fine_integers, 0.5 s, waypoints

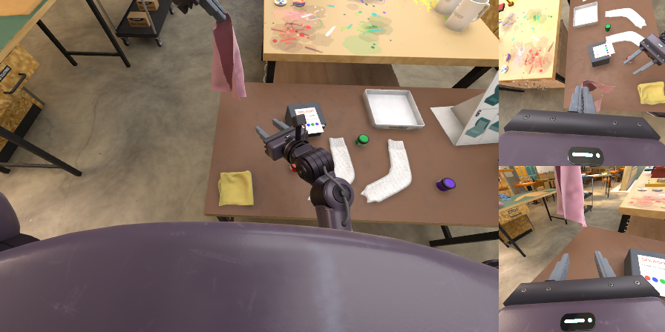R 497 -33 168, 79 49 -37, 53 -85 1, 48. L 655 100 388, 21 -58 -79, -96 5 -29, 2. Base. Camera 118 4 657, 45 2 -89, 5 -100 0
49741,-3252,16826,-22858,-6591,-15478,4841,65491,10011,38795,18162,-20911,8848,213,0,0,0

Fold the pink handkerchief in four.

50978,-1665,18277,-22797,-6386,-15084,3741,65490,10010,38799,18156,-20918,8847,0,1,-3,1
